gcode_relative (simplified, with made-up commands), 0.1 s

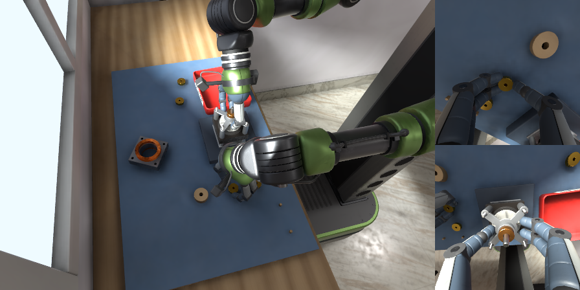R 473 -1 112, 0 0 -100, 1 -100 0, 40, tips 0 -29 146, 12 29 147, -12 28 147. L 503 150 28, 0 0 -100, 57 -82 0, 14, tips 0 15 144, 12 -16 146, -12 -15 146. Base. Camera 630 395 637, -16 -51 -84, -97 24 4

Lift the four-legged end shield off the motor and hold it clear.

T1 G91 G1 X0.0 Y0.0 Z0.0 A0.0 B0.0 C0.0 S23.2
T1 M100 (thumb) 0.0 4.3 -1.1
T1 M100 (index) 0.0 -2.7 -0.6
T1 M100 (middle) 0.0 -3.2 -0.6
T2 G91 G1 X0.0 Y0.0 Z0.0 A0.0 B0.0 C0.0 S0.0
